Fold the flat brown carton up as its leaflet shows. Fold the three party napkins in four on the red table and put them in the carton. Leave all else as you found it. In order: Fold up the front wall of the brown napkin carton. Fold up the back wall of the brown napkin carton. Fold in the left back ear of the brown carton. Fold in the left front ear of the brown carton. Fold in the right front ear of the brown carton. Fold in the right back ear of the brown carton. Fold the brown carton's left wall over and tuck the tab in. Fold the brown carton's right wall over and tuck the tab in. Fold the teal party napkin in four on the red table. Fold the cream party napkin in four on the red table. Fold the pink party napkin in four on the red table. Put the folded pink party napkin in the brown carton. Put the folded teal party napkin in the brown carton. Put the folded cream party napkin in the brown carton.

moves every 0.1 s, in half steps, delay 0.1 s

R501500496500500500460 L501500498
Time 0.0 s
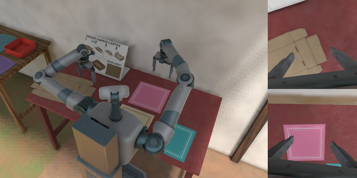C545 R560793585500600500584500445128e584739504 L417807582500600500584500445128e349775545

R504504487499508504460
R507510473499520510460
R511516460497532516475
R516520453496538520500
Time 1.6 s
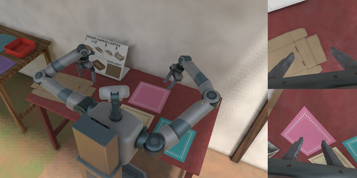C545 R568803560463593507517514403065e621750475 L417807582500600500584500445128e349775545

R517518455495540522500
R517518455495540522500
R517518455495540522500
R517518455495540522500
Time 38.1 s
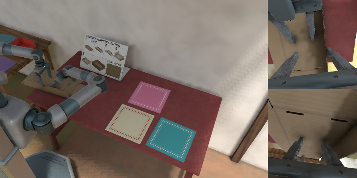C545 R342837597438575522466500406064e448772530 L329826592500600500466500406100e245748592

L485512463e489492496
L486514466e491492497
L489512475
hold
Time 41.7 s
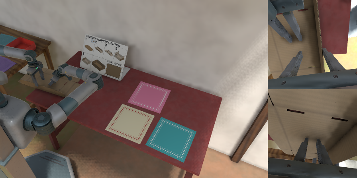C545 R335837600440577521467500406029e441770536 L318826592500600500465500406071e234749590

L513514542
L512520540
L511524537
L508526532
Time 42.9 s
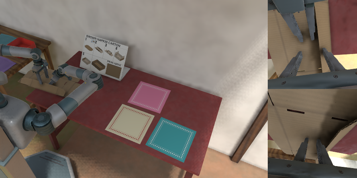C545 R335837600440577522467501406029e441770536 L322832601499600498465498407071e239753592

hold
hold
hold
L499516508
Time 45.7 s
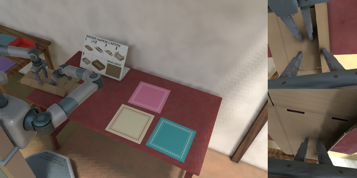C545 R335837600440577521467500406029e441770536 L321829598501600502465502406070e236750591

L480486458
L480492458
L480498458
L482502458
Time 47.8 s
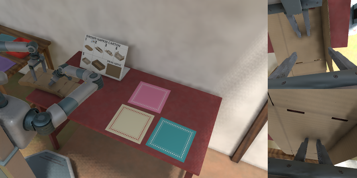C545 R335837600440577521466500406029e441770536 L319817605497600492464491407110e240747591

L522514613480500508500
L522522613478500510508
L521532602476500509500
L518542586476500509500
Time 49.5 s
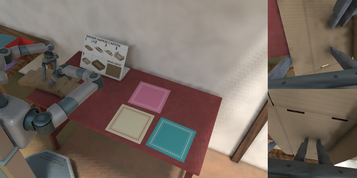C545 R335837600440577522466500406029e441770536 L323843627488594468467466412126e265767597

L496496499
L498490499
L498484499
L497478501
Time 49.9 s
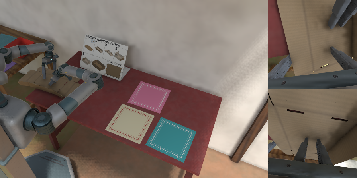C545 R335837600440577521466500406029e441770536 L323841627488594468467466412126e265766597

L498476499
L496472499e503474499
L497470497
L495468496
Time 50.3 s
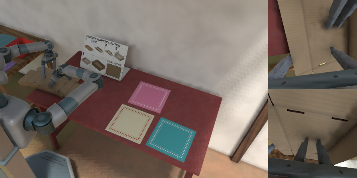C545 R334837600440577521467500406029e441770536 L323837627488594468467466412126e265763597

R494530498 L496464492
L497464491
L501462485
L504464482501500498489
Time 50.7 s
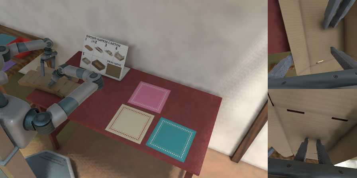C545 R334837600440577521467500406029e441770536 L323832626488594468467466412126e263760597

L509470480508500496500
L514478477515500494487
L516484476524500491500
L517488474529500489488e451462490
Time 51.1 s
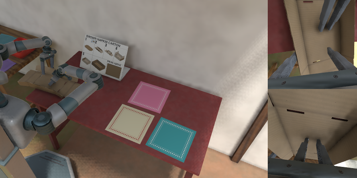C545 R334837600440577521467500406029e441770536 L324827624489595471467469411104e261757596

L513494473532500487500e445464488
L512500470532502485488e443468487
L506504470530502487500
L502508469525502489490
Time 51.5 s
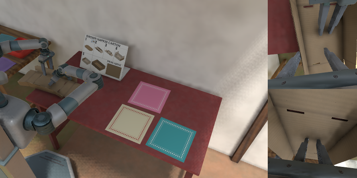C545 R334837600440577521467500406029e441770536 L327826620496599491465490407081e250751594

L497510470515500492500
L496512469
L492514468
L490518467
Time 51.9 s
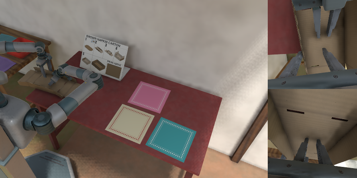C545 R334837600440577521467500406029e441770536 L326827615500600501465500406071e245750593

L488522467
L489526469
L490528473
L490528478
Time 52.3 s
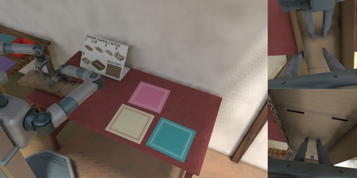C545 R334837600440577521467500406029e441770536 L325829611500600501465501406071e242752593

L493526483
L492526485
L494526487
L494526487
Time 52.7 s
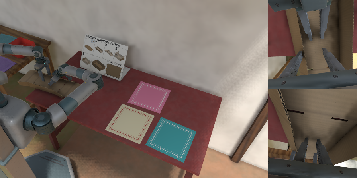C545 R334837600440577521467500406029e441770536 L324831609500600502465502406072e241752593

hold
hold
hold
hold
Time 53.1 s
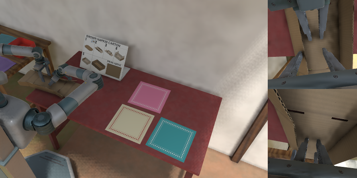C545 R334837600440577521467500406029e441770536 L324832608501600503465503406071e241753593

hold
L497512497
L499504502e506494500
L501494509e511488499
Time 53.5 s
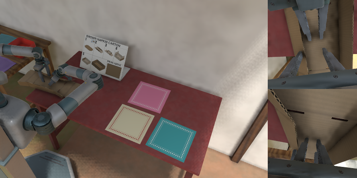C545 R334837600440577521467500406029e441770536 L324832608501600502465502406071e241753593

L505488516
L509482524
L511482531
L513482538
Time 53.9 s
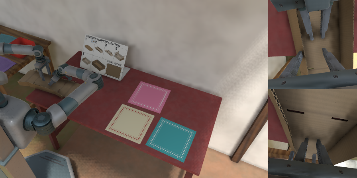C545 R334837600440577521467500406029e441771536 L325829611500600500465500406071e243751593

L513486542
L513492544
L511496544
L506500544
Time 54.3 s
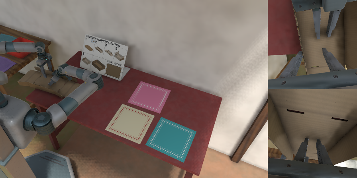C545 R334837600440577521467500406029e441771536 L328826617500600500465499407071e247751593

L502504545
L494506544e512500502
L488506542e506498500
L487506532
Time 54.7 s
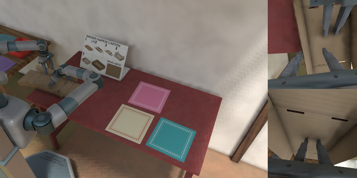C545 R334837600440577521467500406029e441770536 L328826625500600499465499407071e250752594

L492504518
hold
hold
hold
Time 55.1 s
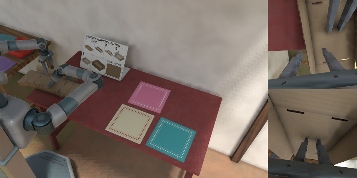C545 R334837600440577521467500406029e441770536 L327826628500600499465499406071e250752594

L499482504501500498504
L501462511501500498506
L503456522
L508466532
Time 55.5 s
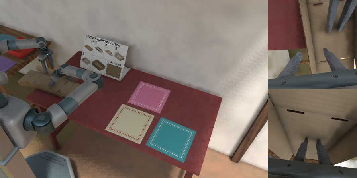C545 R334837600440577521467500406029e441770536 L328822629500600500464500407077e250750594

L513480549
L521488564
L530496582e580504507
L537500592e599510507
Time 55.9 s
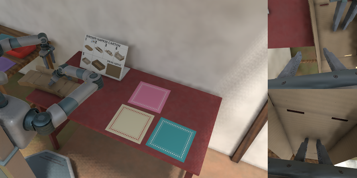C545 R334837600440577521467500406029e441770536 L331818638501600499465500407077e258751595

L534502587e600510504
L529504573502500501500
L516502547
L506504525
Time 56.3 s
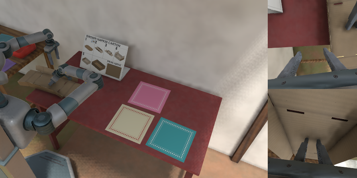C545 R334837600440577521467500406029e441770536 L336818650500600499464499407077e270752595

hold
hold
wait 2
R496526499
R496522499
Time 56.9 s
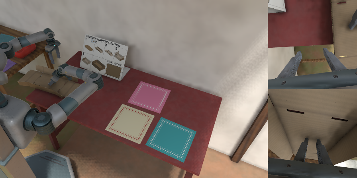C545 R334837600440577521467500406029e441770536 L337818652500600500465500407077e274753595

R499518497
R503518497
R511520493
R521520488
R535520484
R544520481
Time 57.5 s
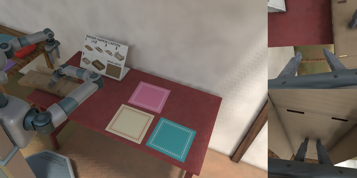C545 R335837600440577521467500406029e443771534 L336818652500600500465500406077e273753595

R549520480
R552520477
R554520478 L498502499
R556520477
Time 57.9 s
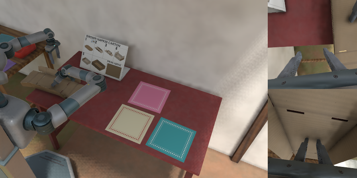C545 R343837597439576522467500406029e449771529 L337818652500600500465500406077e274753595

R556520477
R554520476
R554520478
R554518476
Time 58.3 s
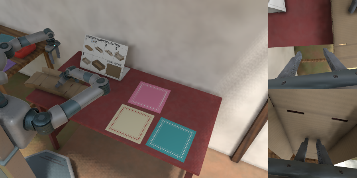C545 R351837594439576522467500406029e455772523 L337818652500600500465500407077e274753595

R554518478
R552518477
R547520480
R542518482
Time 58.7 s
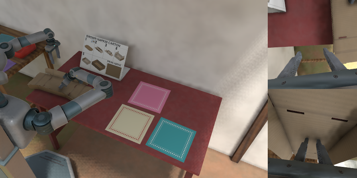C545 R359837591439577522467500406029e460773517 L337818652500600500465500407077e274753595

R535520484
R528520486
R521520488
hold
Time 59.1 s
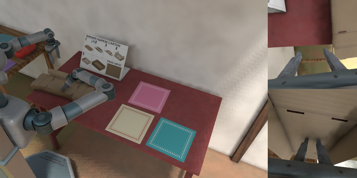C545 R364837589439576522467500406029e463774514 L337818652500600500465500406077e274753595

hold
hold
L511518491
L521536482
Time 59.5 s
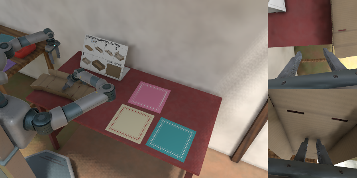C545 R365837589439576522467500406029e464774513 L337818652500600500465500406077e274753595

L522552478
L513558481
L502562488
L491564489
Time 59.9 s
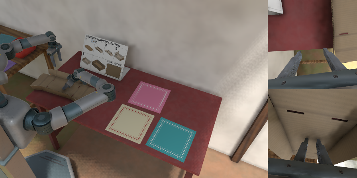C545 R365837589439576522467500406029e464774513 L340826649500600500464500407077e273757596

L476552477e463512504
L463534460
L458518448
L461508441
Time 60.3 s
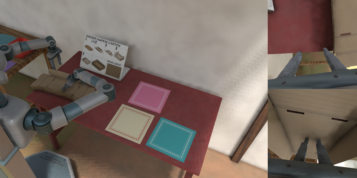C545 R365837589439576522467500406029e464774513 L337833646500600500465500406077e268759596

L470504437
L481502437
L492502434e468486496
L507502435e485480495
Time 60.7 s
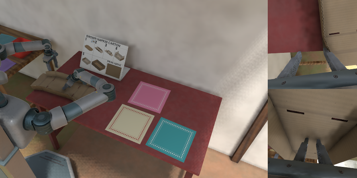C545 R365837589439576522467500406029e464774513 L332834636500600500465500406076e257758596

L521502437e503482497
L534502442
L542502451
L545502460
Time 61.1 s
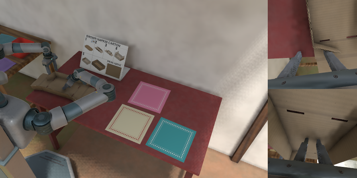C545 R365837589439576522467500406029e464774513 L335834625500600500465500406076e257755595

L545502473
L544502481
L533502490
hold
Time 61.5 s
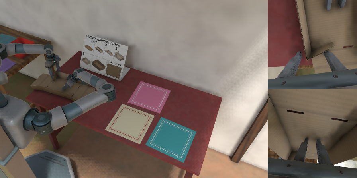C545 R365837589439576522467500406029e464774513 L343834621500600500464500407077e263755596

hold
hold
hold
hold
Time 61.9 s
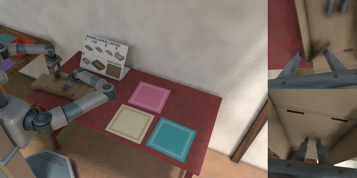C545 R365837589439576522467500406029e464774513 L344834620500600500464500407077e264755596

hold
L501500498
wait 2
L510502495500500500497
L520502492
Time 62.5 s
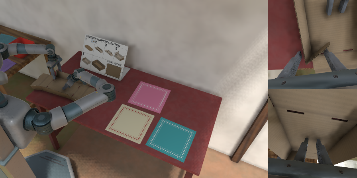C545 R365837589439576522467500406029e464774513 L345834620500600500464500407074e264755596

L526502485500500500497
L527502484
L522502484500500500497
L516502489
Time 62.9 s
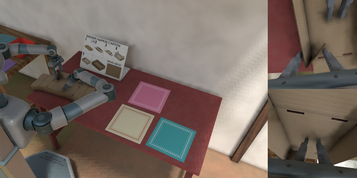C545 R365837589439576522467500406029e464774513 L349834618500600500464500407068e268755596

L509502492500500500497
hold
L501502498501500498497
hold
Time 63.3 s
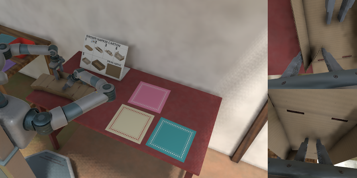C545 R365837589439576522467500406029e464774513 L350834617500600500464500407062e269755596

L498502499500500500497
Le503492499
L499502497500500500497
L498502499
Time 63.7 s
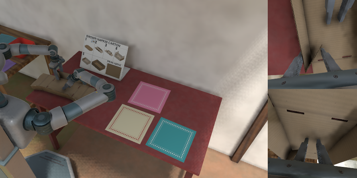C545 R365837589439576522467500406029e464774513 L350834617500600500464500407056e269755596

L498502499500500500497
hold
L498502499500500500497
hold
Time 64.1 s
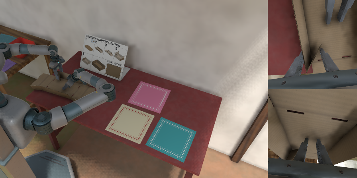C545 R365837589439576522467500406029e464774513 L350834617500600500464500407050e269755596

L498502499500500500497
hold
L498502499500500500497
hold
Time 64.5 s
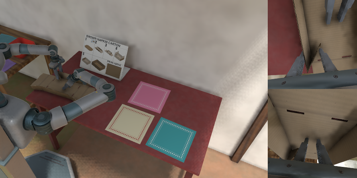C545 R365837589439576522467500406029e464774513 L350834617500600500464500407045e269755596

L498502499500500500497
hold
L500502500500500500497
hold
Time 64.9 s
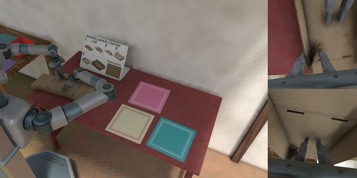C545 R365837589439576522467500406029e464774513 L350834617500600500464500407039e269755596

L500504500501500498497
hold
L498504499500500500497
L498502499
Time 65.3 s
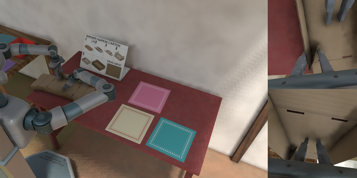C545 R365837589439576522467500406029e464774513 L350834617500600500464500407033e269755596

L498502499500500500497
hold
L498502499500500500497
hold
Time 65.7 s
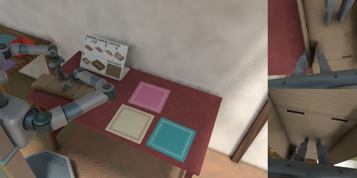C545 R365837589439576522467500406029e464774513 L350834617500600500464500407028e269755596

L498502499500500500497
hold
hold
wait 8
L495502503500500500525
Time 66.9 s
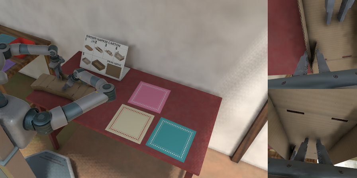C545 R365837589439576522467500406029e464774513 L350834617500600500464500407025e269755596

L492502506500500500540
L482500511500500500540
L473498516500500500515
L458492520
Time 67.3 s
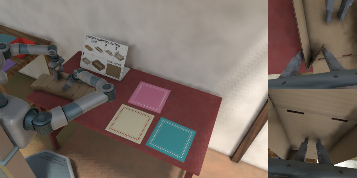C545 R365837589439576522467500406029e464774513 L348834618500600500464500407076e267755596

L446488522e453490497
L442480523e451482494
L446472524
L453460527
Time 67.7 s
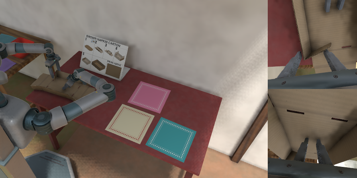C545 R365837589439577522467500406029e464774513 L340831622500600500464500407076e260753595

L459450529
L468438525
L475436513
L471454473e468468489
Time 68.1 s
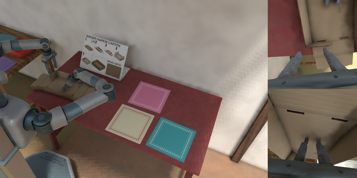C545 R365837589439577522467500406029e464774513 L334821626500600500464500407076e255749594

L465474434e446472486
L457492401e432476484
L452500389e430478481
L452500385e433478480
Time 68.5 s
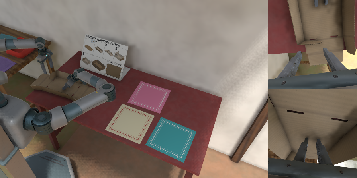C545 R365837589439576522467500406029e464774513 L328818614500600501464501407076e246745592

L452502383
L451502381
L451504381
L450502382e452482480
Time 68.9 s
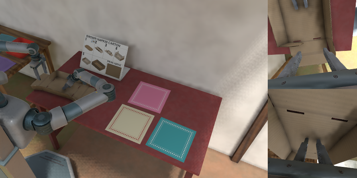C545 R365837589439576522467500406029e464774513 L320818595500600501464501407076e236743589

L450502382
L451502381
L451502381
L452502383
